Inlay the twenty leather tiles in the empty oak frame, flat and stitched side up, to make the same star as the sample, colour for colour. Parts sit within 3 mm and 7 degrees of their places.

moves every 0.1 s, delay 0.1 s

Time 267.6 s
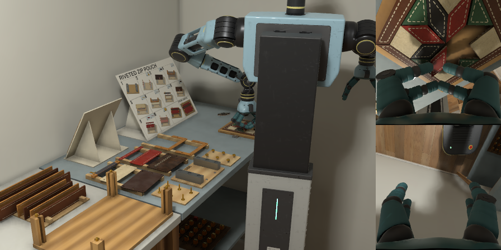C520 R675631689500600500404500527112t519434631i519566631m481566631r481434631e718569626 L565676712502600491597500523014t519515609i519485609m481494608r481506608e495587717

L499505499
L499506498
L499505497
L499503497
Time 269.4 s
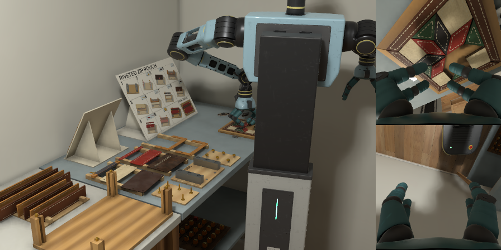C520 R675631689500600500404500527112t519434631i519566631m481566631r481434631e718569626 L563673720504600491593500538032t519524609i519475609m481476609r481524609e494585716

L483499568500463500500
L482499572500461500500e504495506
L481499572501460500500e508498508
L481499572501460501500e512500510
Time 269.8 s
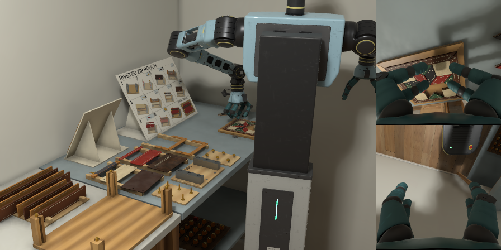C520 R675631689500600500404500527112t519434631i519566631m481566631r481434631e718569626 L558673743507600493568501573032t519524609i519475609m481476609r481525609e493583716

L482499570501461501500e516502512
L485500562501466500500
L487501551501472500500
L491503534501481500500
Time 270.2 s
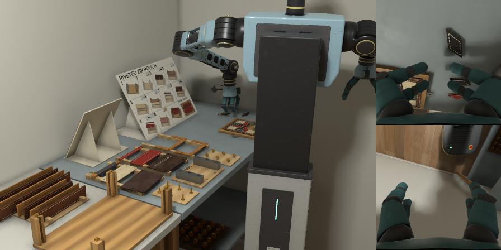C520 R675631689500600500404500527112t519434631i519566631m481566631r481434631e718569626 L552673768509600496528501596032t519524609i519475609m481476609r481525609e499584721

L494504520501488500500
L497503509
hold
hold
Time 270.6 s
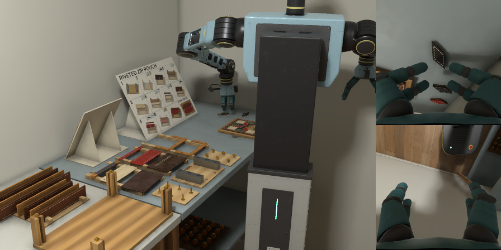C520 R675631689500600500404500527112t519434631i519566631m481566631r481434631e718569626 L551674773509600497517501598032t519524609i519475609m481476609r481525609e501585722

L500500499501500501500
hold
hold
hold
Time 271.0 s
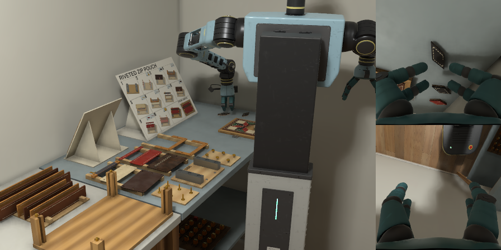C520 R675631689500600500404500527112t519434631i519566631m481566631r481434631e718569626 L551675773509600498517500599032t519524609i519475609m481476609r481525609e502585722

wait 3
L499503499500499500500t500499499i500502499m500502499r500498499
L498507499t500497499i500505498m500505498r500495498
L498510499500498499500t500499499i500501499m500501499r500499499
L499511499t500497499i500503498m500503498r500497498
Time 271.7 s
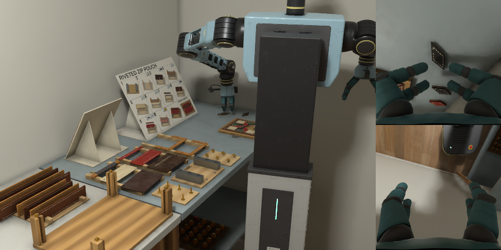C520 R675631689500600500404500527112t519434631i519566631m481566631r481434631e718569626 L551676773508600498516500599030t519523608i519477609m481477609r481523609e502586722

L499510499t500499500i500501500m500501500r500499500
L499509499t500498500i500504499m500504499r500496499
L499506499t500501501i500499501m500499501r500501501
L499504499t500501501i500499501r500501501
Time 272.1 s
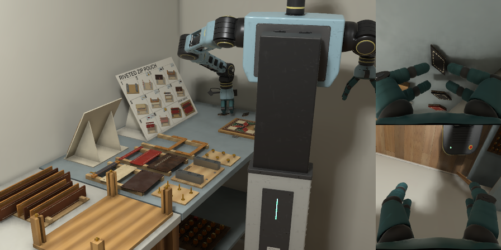C520 R675631689500600500404500527112t519434631i519566631m481566631r481434631e718569626 L551679773509600498515500599025t519521608i519479608m481480608r481521608e503587722

Lt500501501m500498502
Li500499501m500499501
hold
hold
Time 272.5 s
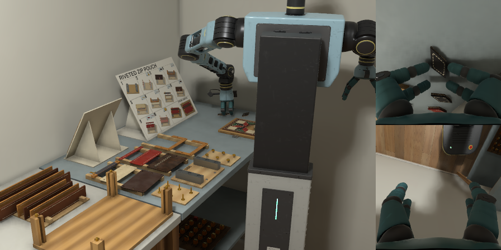C520 R675631689500600500404500527112t519434631i519566631m481566631r481434631e718569626 L550680773509600498515500599027t519522609i519478609m481478609r481521609e503588722

Lt500495500i500505500m500505500r500496500
hold
Lt500495500m500505500r500495500
Lt500495500i500505500m500505500r500496500
Lt500497500i500502500m500505500r500496500
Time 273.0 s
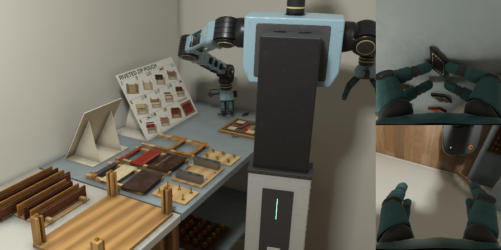C520 R675631689500600500404500527112t519434631i519566631m481566631r481434631e718569626 L550680773509600498515500599018t519517609i519483609m481483609r481517609e503588722

Lt500501500i500499500m500505500r500496500
Lm500505500r500496501
Lt500502500m500505500r500496500
L500500500m500505500r500495500
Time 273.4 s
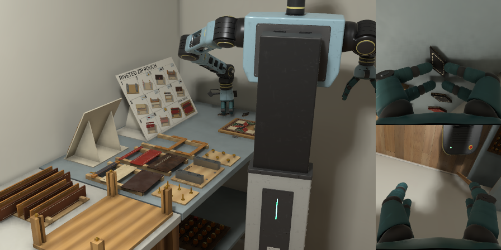C520 R675631689500600500404500527112t519434631i519566631m481566631r481434631e718569626 L550680773509600498515500599018t519517609i519483609m481489609r481513609e503588722

Lm500505500r500495500
Lm500505500r500495500
Lr500495500
Lt500499500i500501500m500500499r500500499
